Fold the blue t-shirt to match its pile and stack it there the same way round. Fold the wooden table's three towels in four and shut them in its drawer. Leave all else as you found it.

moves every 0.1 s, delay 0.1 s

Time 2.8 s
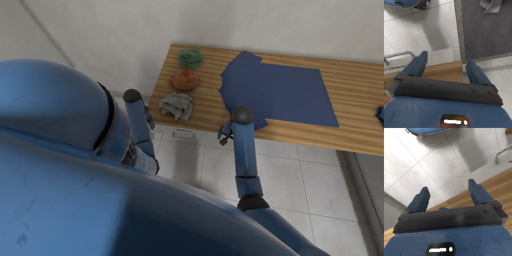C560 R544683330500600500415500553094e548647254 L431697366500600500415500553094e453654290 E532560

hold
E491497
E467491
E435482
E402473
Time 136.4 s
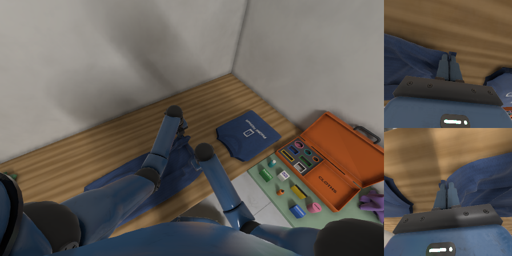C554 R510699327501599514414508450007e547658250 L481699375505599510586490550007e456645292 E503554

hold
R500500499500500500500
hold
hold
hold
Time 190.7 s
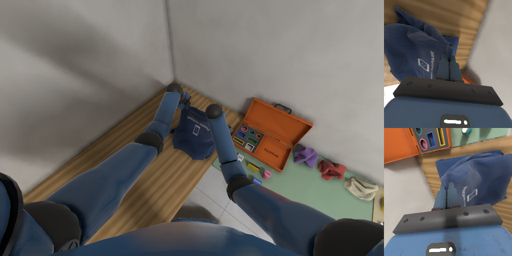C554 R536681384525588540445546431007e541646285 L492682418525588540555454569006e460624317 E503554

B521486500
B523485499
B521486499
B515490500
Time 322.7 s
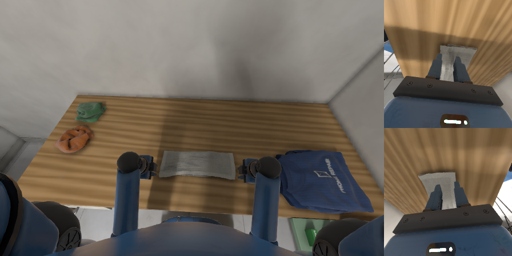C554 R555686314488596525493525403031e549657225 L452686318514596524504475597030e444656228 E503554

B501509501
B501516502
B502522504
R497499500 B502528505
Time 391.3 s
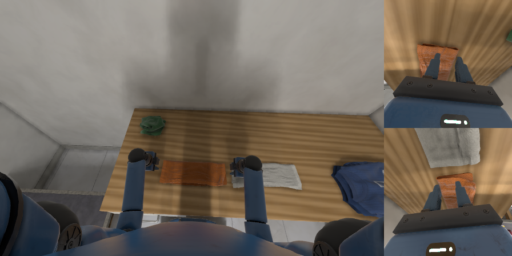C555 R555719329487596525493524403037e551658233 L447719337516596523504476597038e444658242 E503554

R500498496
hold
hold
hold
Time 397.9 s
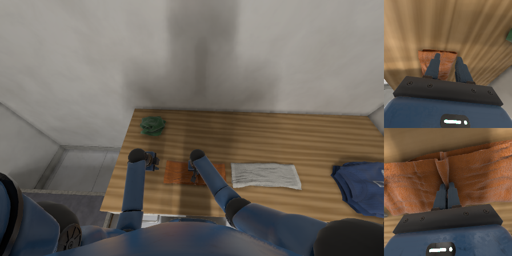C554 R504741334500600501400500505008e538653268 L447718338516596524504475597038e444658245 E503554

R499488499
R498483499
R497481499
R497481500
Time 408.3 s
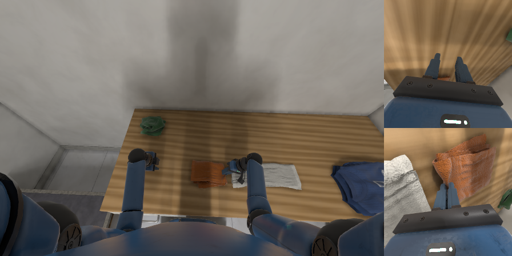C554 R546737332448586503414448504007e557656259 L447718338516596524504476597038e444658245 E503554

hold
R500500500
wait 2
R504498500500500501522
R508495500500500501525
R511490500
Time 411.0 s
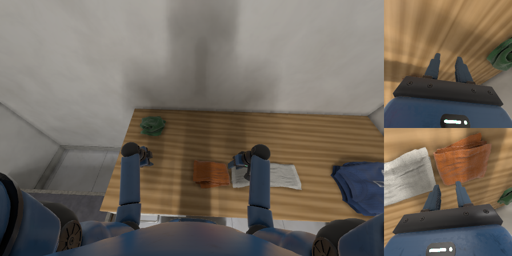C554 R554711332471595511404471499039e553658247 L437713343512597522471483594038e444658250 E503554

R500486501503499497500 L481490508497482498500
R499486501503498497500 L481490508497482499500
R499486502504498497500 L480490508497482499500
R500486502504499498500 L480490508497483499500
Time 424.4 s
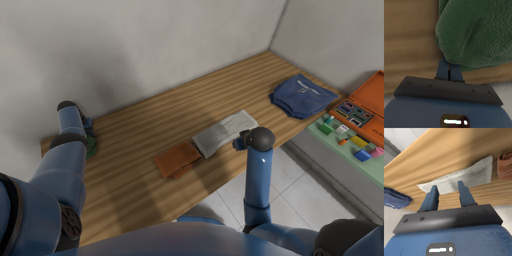C554 R553659339503590544403514478048e551658251 L351695374493600501403494475009e399615311 E503554

L501497500501500500500
L504488501502500501500
L506479502504500502500
L508471501506500502495
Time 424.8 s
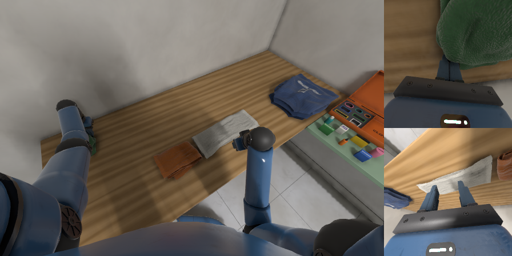C554 R553659338503590544403514478048e552658251 L352692374492600503403494475006e401619308 E503554

L510469499506502502500
L511470497506504503500
L511472494506506503500
L511474492505509504500
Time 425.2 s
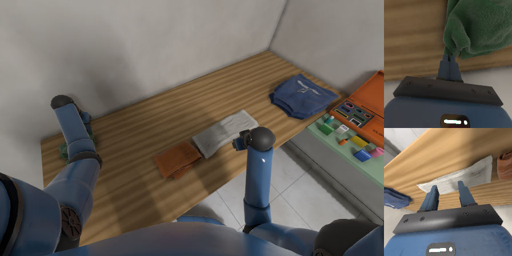C554 R553659338503590544403514478048e551658251 L356679374489598513403492478003e407630301 E503554

L511475490505512505500
L512476488505514506500
L512477487504515507500
L512478487504515507500
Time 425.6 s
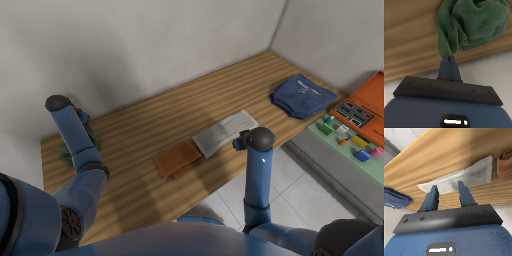C554 R553659338503590544403514478048e552658251 L361668369484596524401484496003e412638294 E503554

L511478486504515508500
L510479486503515508500
L509479487503514508500
L509478487503512508500
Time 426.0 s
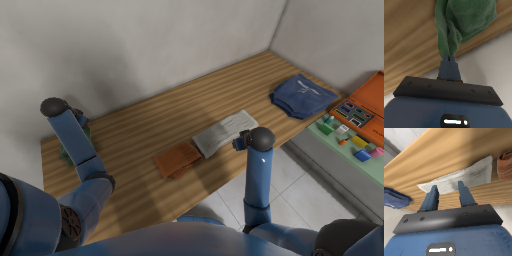C554 R553659338503590544403514478048e552658251 L366658363479592533405472517002e417644287 E503554

L508478487503511509500
L508478487503511509500
L508479487503511509500
L508479487502511509500
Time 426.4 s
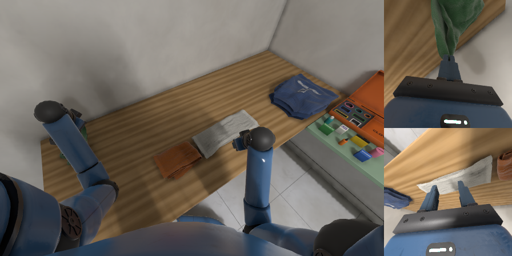C554 R553659338503590544403514478048e552658251 L369648357473587542414459530002e420648282 E503554

L508479487502511509500
L508479487502511509500
L509479487502510510500
L509479488502510510500
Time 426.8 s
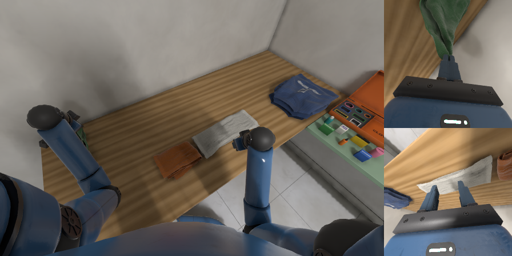C554 R553659338503590544403514478048e552658251 L373639351469581550427446542002e422650278 E503554

L509480487502510511500
L508480487502510511500
L508480487501510511500
L508480487501509510500
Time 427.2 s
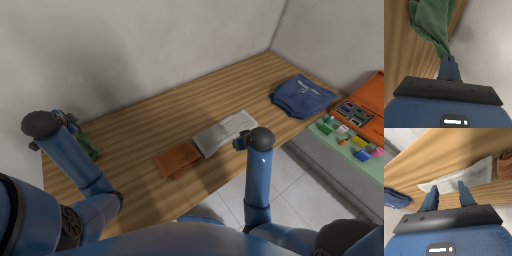C554 R553659338503590544403514478048e552658251 L377630345464574557444434550002e425652275 E503554

L507482487501508510500
L507484488501507510500
L506487491500506508500
L504490494500505506500
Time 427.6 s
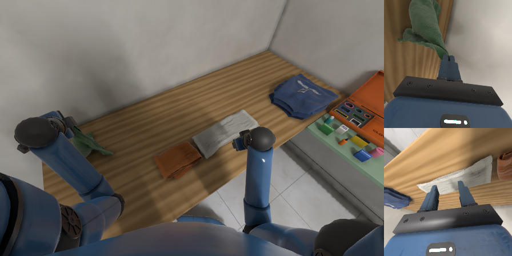C554 R553659338503590544403514478048e552658251 L380623340461568562461426555002e426653272 E503554

L502495497
hold
L500500500
hold
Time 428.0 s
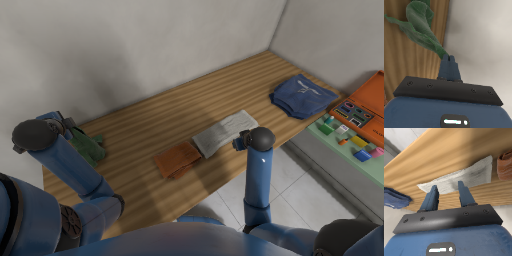C554 R553659338503590544403514478048e552658251 L381621339460566564465425556002e426653272 E503554

hold
R500499500 L500499500
R500496500e500496500 L500495500e501496499
R500490500e500490500 L500490500e501491499
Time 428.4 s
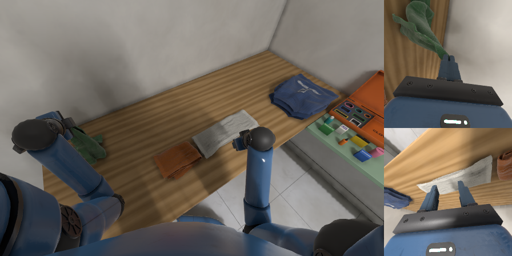C554 R553659338503590544403514478048e552658251 L381621339460566564465425556002e426653272 E503554

R500485500e500485500 L500485500e501485499
R500480499e500481500 L500480499e500481500
R500475499e500479502 L501475499e498478502
R500473500e500478505 L501473500e497477505
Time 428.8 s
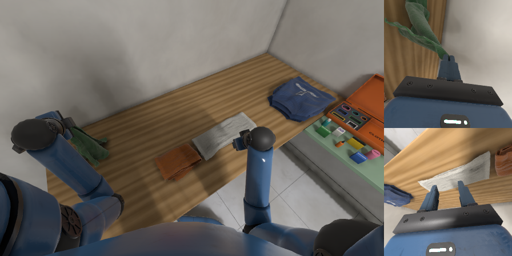C554 R553659338503590544403514478048e552659251 L381620339460566564465425556002e426654272 E503554

R500476500e500479503 L500476500e498478502
R500480500e500479500 L500479500e500480499
R500480500e500480499 L500480500e501480499
R500479500e500480500 L500479499e500480500
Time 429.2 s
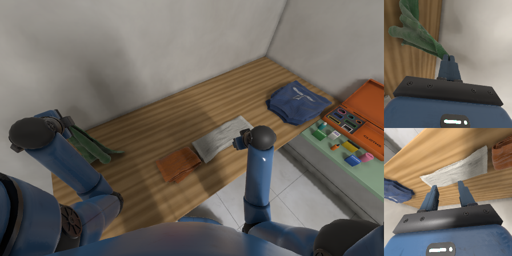C554 R553658338503590544403514478048e552659252 L381619339460566564465425556002e425653273 E503554

R500480500e500480499 L500480499e501481499
R500480500e500480499 L500480500e501480499
R500480500e500480499 L500479500e501480499
R500480500e500480499 L500479500e501480499
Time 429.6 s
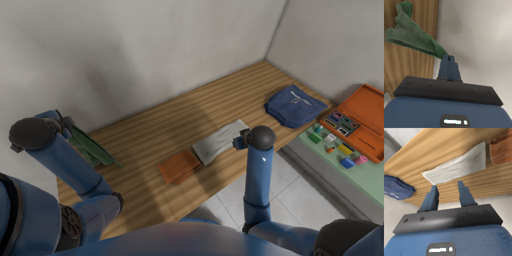C554 R553658339503590544403514478048e552659253 L381619339460566564465425556002e425653273 E503554

R500479499e500479500 L500478500e500479500
R501480499e500479499 L500480500e501480499
R501479500e500480500 L500479500e501480499
R500479500e500480500 L500479499e501480499
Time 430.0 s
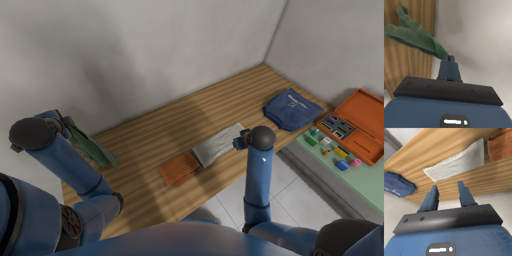C554 R553658338503590544403514478048e552659252 L381619339460566564465425556002e425653273 E503554

R500479500e500479500 L501479500e501480500
R500481500e500480498 L500481500e502481498
R500486500e500480495 L500485500e505483493
R500492500e500488496 L500492499e504490494
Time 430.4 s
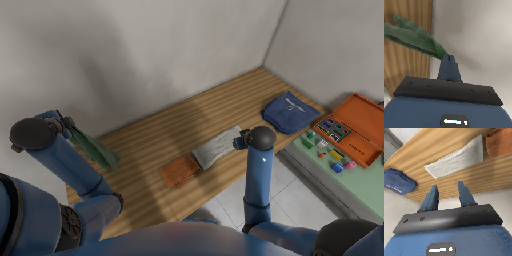C554 R553658339503590544403514478048e552659252 L381620339460566564465425556002e425653273 E503554

R500497499
L500499500
hold
hold
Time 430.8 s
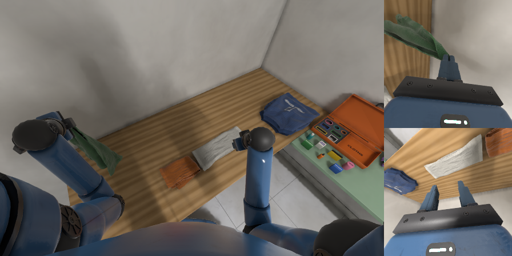C554 R553659338503590544403514478048e552658251 L381621339460566564465425556002e426653272 E503554

hold
hold
L501499500
L502499501
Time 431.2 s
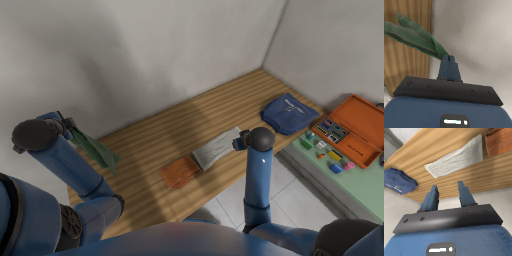C554 R553659338503590544403514478048e552658251 L381621339460566564465425556002e426653272 E503554

L503499502500501501500 B500500502
L504499503 B500501504
L505499505500501500500 B500501506
L506499506500502500500 B499501507
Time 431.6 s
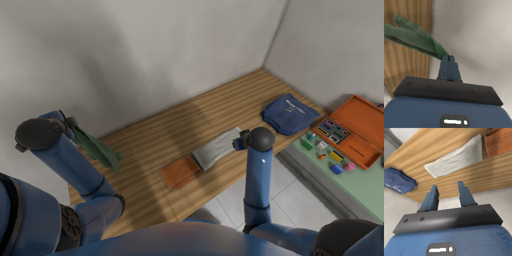C554 R553659338503590544403514478048e552658251 L382621340461566564466425557002e427653272 E503554

L507500507 B499501509
L509500508501502500500 B499501510
L510499509501503500500 B499501511
L512499510500503500500 B499501512
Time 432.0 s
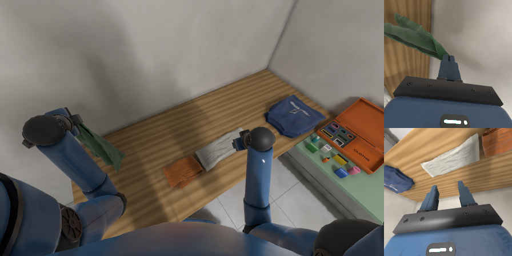C554 R553659338503590544403514478048e552658251 L386621344463566565467425557002e428653274 E503554

L513499511500503500500 B499501514
L514499512500503500500 B499501515
L515499513500503500500 B499501516
L516500513500504500500 B499502517
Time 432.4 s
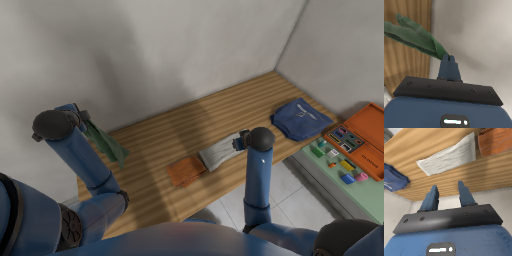C554 R553659338503590544403514478048e552658251 L392621349466566567470425559002e429652276 E503554

L517500513500504500500 B499502518
L518499514501504500500 B499502519
L520499515501504501500 B498501520
L521499515500505501500 B498502521
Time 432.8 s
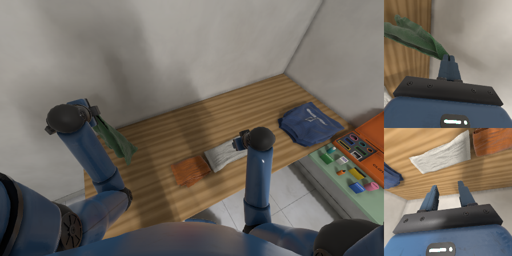C554 R553659338503590544403514478048e552658251 L400621355469566569473425560002e432652278 E503554

L522499515500505500500 B498502521
L523499515500505500500 B499502522
L523500515500504500500 B498502523
L524500515500504500500 B498502523
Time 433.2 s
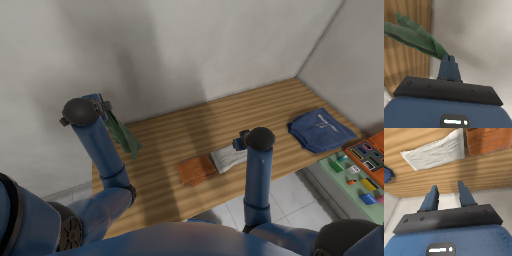C554 R553659338503590544403514478048e552658251 L409621362474566570478425562002e435651282 E503554

L525499515500505500500 B498502523
L526499514501505500500 B499502524
L526499514501505500500 B498502525
L526499514500505500500 B498502524
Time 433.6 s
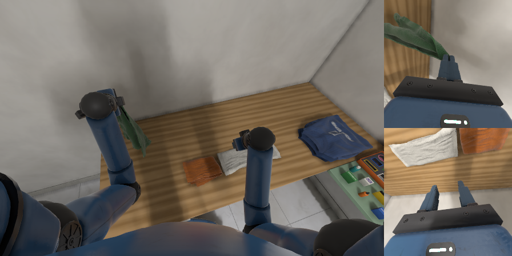C554 R553659338503590544403514478048e552658251 L421621368479566572482425563002e439650285 E503554

L527499513500506500500 B498503524
L527499512500506500500 B499503524
L527500512500505500500 B498502525
L527500512500505500500 B498502524
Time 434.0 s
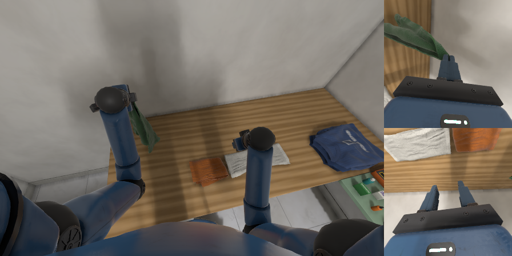C554 R553659338503590544403514478048e552658251 L433621374485566573487425565002e443649288 E503554

L528499511500505500500 B498502524
L527499510501505500500 B498502523
L526499509501505500500 B498502523
L526499509500504500500 B499502522
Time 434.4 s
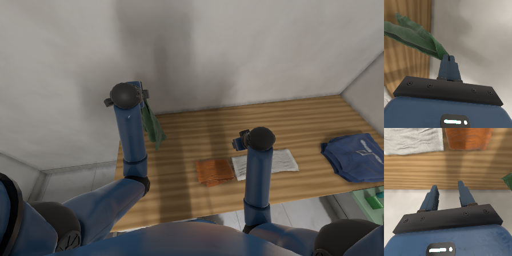C554 R553659338503590544403514478048e552658251 L445621379490566575492425565002e447648290 E503554

L525500508500504500500 B499502521
L524500508500504500500 B498502521
L523499507500504500500 B498502520
L523499506500504500500 B499502519
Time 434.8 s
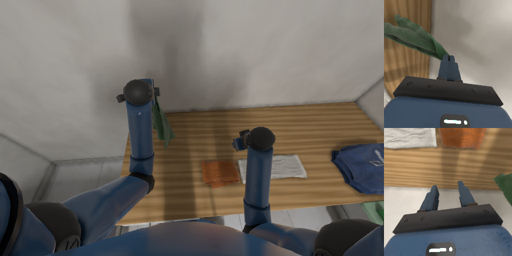C554 R553659338503590544403514478048e552658251 L456621383494566575495425566002e451646292 E503554

L522499505501504500500 B499502518
L520499505501504500500 B499501517
L519499505500504500500 B498501516
L518500504500503500500 B499501515
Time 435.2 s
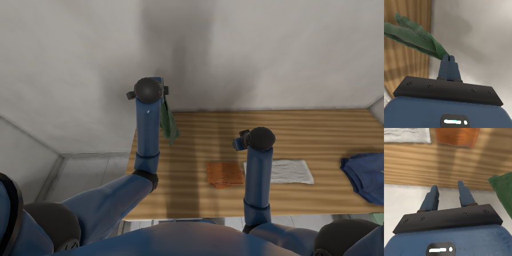C554 R553659338503590544403514478048e552658251 L465621385499566575499425566002e455645293 E503554

L517500503500503500500 B499502514
L515499502500503500500 B499501513
L513500502500502500500 B499501511
L511499502501502500500 B499501510
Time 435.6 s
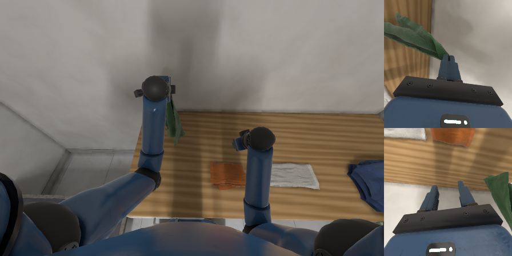C554 R553659338503590544403514478048e552658251 L472621387502566575502425566002e457644294 E503554

L510499502501502500500 B499501508
L509499501500502500500 B500501507
L507499501 B500500506
L505500501 B500500505
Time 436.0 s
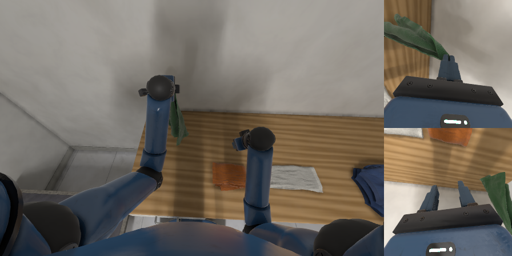C554 R553659338503590544403514478048e552658251 L476621387504566575503425566002e459644295 E503554

L503500500
L502499500
hold
hold
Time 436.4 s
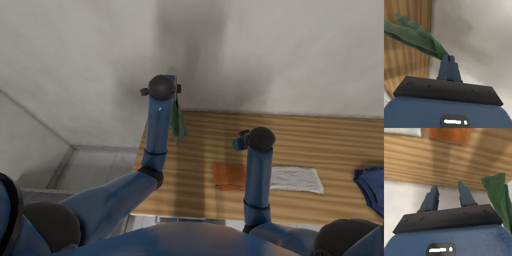C554 R553659338503590544403514478048e552658251 L477621388504566575503425566002e459643295 E503554

hold
hold
hold
hold
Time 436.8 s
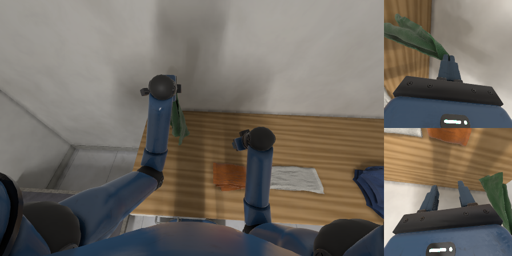C554 R553659338503590544403514478048e552658251 L477621388504566575503425566002e459643295 E503554

hold
hold
hold
hold
